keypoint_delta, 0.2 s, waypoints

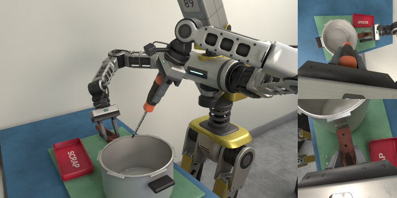R -168 484 877, 27 87 -42, -85 0 -53, 41. L 11 242 686, -44 88 18, -15 -27 95, 35. Base. Camera 611, -1 35 94, 100 3 0

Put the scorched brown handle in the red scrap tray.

R490500515491500494509500506 L500500500502502491499496510
